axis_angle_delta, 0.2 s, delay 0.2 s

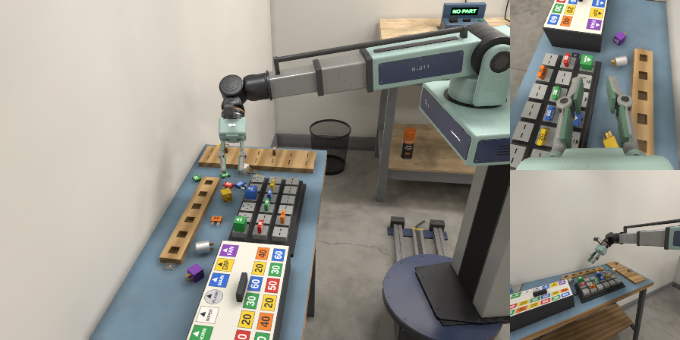R 738 160 984, 6 81 -59, 100 -4 4, 32. Base. Camera 674 1113 1588, 0 -84 -54, -100 3 -6

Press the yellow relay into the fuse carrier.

position: 6.3 4.3 -4.5; rotation: -0.61 0.02 0.80 22.2
base: 0.0 0.0 0.0
